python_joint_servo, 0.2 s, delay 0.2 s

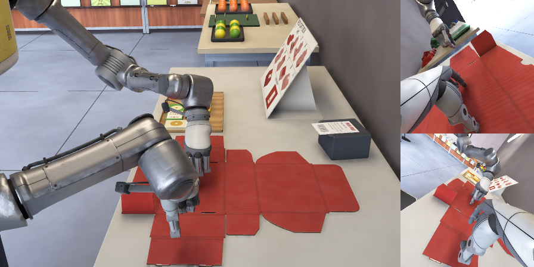R joints 23 46 -25 101 85 -74 -54, 556 -251 68, 0 9 -100, 8 99 9, 28, tips 15 20 123, 17 81 123, 7 47 81, -11 43 71. L joints 33 22 -44 94 59 -67 -34, 572 10 17, 1 -1 -100, -9 100 -1, 63, tips 10 5 134, 16 -102 136, 7 -47 78, -11 -44 69. Torso joints 810. Base. Camera 653 -1010 627, -6 90 -43, 100 5 -3
right.servo_j([0.397, 0.797, -0.433, 1.770, 1.491, -1.297, -0.945])
right.gripper.move(0.028)
right.move_thumb(0.015, 0.020, 0.123)
right.move_index(0.017, 0.081, 0.123)
right.move_middle(0.007, 0.047, 0.081)
right.move_ring(-0.011, 0.043, 0.071)
left.servo_j([0.578, 0.388, -0.777, 1.639, 1.038, -1.176, -0.601])
left.gripper.move(0.063)
left.move_thumb(0.010, 0.005, 0.134)
left.move_index(0.016, -0.102, 0.136)
left.move_middle(0.007, -0.047, 0.078)
left.move_ring(-0.011, -0.044, 0.069)
torso.move(0.810)
base.move(0.000, 0.000, 0.000)

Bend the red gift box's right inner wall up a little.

right.servo_j([0.398, 0.781, -0.438, 1.606, 1.514, -1.284, -1.107])
right.move_thumb(0.015, 0.020, 0.122)
right.move_index(0.016, 0.081, 0.124)
right.move_ring(-0.011, 0.044, 0.071)
left.servo_j([0.569, 0.382, -0.781, 1.605, 1.050, -1.157, -0.632])
left.move_thumb(0.010, 0.004, 0.134)
left.move_index(0.016, -0.106, 0.135)
left.move_middle(0.007, -0.047, 0.079)
torso.move(0.809)
